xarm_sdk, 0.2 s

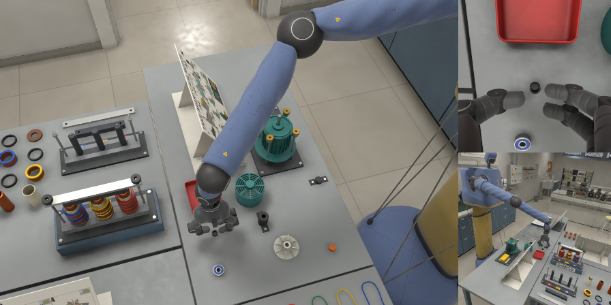R 928 -87 43, -3 0 -100, -100 1 3, 24, tips 0 -24 159, 15 23 160, -15 23 160. Base. Camera 1033 484 1357, -15 -54 -83, -96 27 0
arm.set_servo_cartesian([928.2, -87.4, 42.5, 178.3, -0.2, -90.8])
arm.set_gripper_position(136)
arm.move_thumb(0.0, -24.3, 158.9)
arm.move_index(15.2, 22.5, 160.2)
arm.move_middle(-15.2, 22.6, 160.3)
base.move(0.0, 0.0, 0.0)

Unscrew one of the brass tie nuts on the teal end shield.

arm.set_servo_cartesian([928.4, -87.5, 42.8, 178.2, -0.2, -90.8])
arm.set_gripper_position(149)
arm.move_thumb(0.0, -27.8, 162.5)
arm.move_index(15.2, 26.7, 163.7)
arm.move_middle(-15.2, 26.8, 163.8)
base.move(0.1, 0.0, 0.0)
